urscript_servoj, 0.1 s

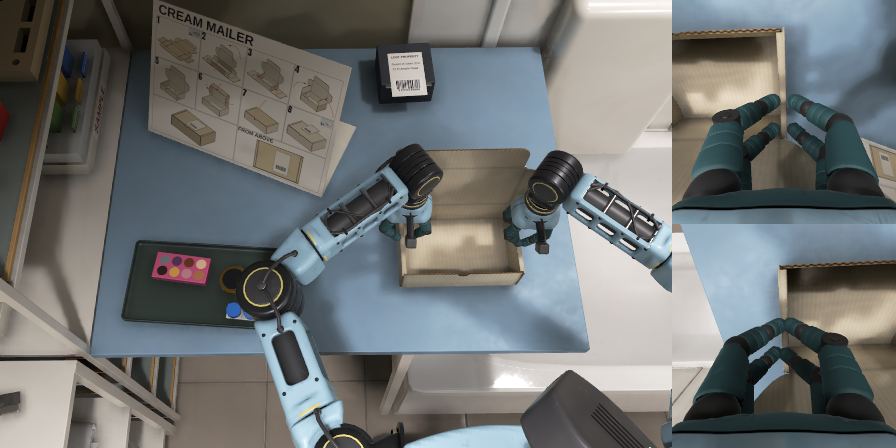R joints 88 24 -84 80 87 -95 -37, 530 -89 959, 0 0 -100, -4 100 0, 0, tips 18 -5 132, 19 7 132, -19 1 130, -19 -10 132. L joints 85 32 -77 86 84 -99 -36, 526 139 971, 0 0 -100, -3 100 0, 7, tips 18 11 131, 19 -11 131, -19 -12 131, -19 12 131. Torso joints 674. Base. Camera -14 242 2159, 41 2 -91, 5 -100 0
servoj([1.5392, 0.4218, -1.4672, 1.3920, 1.5261, -1.6535, -0.6437]) # right
rq_move(255) # right
set_thumb([0.018, -0.005, 0.132]) # right
set_index([0.019, 0.007, 0.132]) # right
set_middle([-0.019, 0.001, 0.130]) # right
set_ring([-0.019, -0.010, 0.132]) # right
servoj([1.4765, 0.5648, -1.3464, 1.4963, 1.4728, -1.7358, -0.6263]) # left
rq_move(240) # left
set_thumb([0.018, 0.011, 0.131]) # left
set_index([0.019, -0.011, 0.131]) # left
set_middle([-0.019, -0.012, 0.131]) # left
set_ring([-0.019, 0.012, 0.131]) # left
set_torso([0.674])
set_base([0.000, 0.000, 0.0000])

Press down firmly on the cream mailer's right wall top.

servoj([1.5517, 0.4233, -1.4604, 1.3991, 1.5247, -1.6708, -0.4757]) # right
set_thumb([0.018, 0.002, 0.129]) # right
set_index([0.019, -0.005, 0.126]) # right
set_middle([-0.019, -0.006, 0.127]) # right
set_ring([-0.019, 0.002, 0.127]) # right
servoj([1.4749, 0.5639, -1.3473, 1.4942, 1.4719, -1.7343, -0.6277]) # left
set_thumb([0.018, 0.012, 0.131]) # left
set_index([0.019, -0.011, 0.130]) # left
set_middle([-0.019, -0.013, 0.131]) # left
set_base([0.000, 0.000, 0.0004])
